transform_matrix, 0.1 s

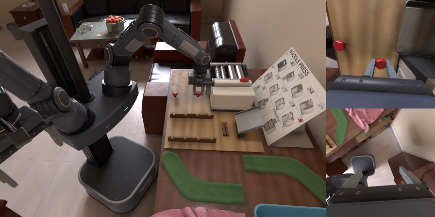R 363 -406 394, 0 0 -100, 0 -100 0, 110. L 448 351 64, 0 0 -100, 91 42 0, 29. Base. Camera 766 -461 786, -41 59 -69, 85 52 -6
right matrix: 1.000 0.000 -0.002 0.363 0.000 -1.000 0.001 -0.406 -0.002 -0.001 -1.000 0.394; gripper: 0.110
left matrix: -0.424 0.906 -0.004 0.448 0.906 0.424 -0.001 0.351 0.000 -0.004 -1.000 0.064; gripper: 0.029
base: 0.000 0.000 0.000

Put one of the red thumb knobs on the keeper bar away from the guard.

right matrix: 1.000 0.000 -0.001 0.364 0.000 -1.000 0.001 -0.406 -0.001 -0.001 -1.000 0.394
left matrix: -0.471 0.882 0.003 0.448 0.882 0.471 0.003 0.352 0.001 0.004 -1.000 0.085; gripper: 0.017
base: 0.000 0.000 -0.001
